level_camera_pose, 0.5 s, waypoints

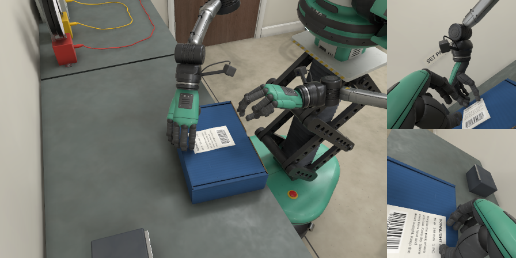R -3 606 549, 1 100 -1, -14 -1 -99, 35, tips 15 22 124, 21 72 125, 4 72 125, -13 72 121, -28 74 110. L 144 547 587, -73 67 -15, 66 74 14, 20, tips 15 -29 124, 23 -64 126, 7 -64 125, -10 -40 66, -22 -39 60. Base. Camera 687, 1 72 70, 100 -1 0
R499651387501600499486499401035t500500500i500500500m500500500r500500500l500500500 L536637397427567485566574514020t500500500i500500500m500500500r500500500l500500500 B500500500

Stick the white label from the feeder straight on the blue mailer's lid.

R499653388501600498486499401035t496500500i500500499m500499500 L537636397427567485566574513020
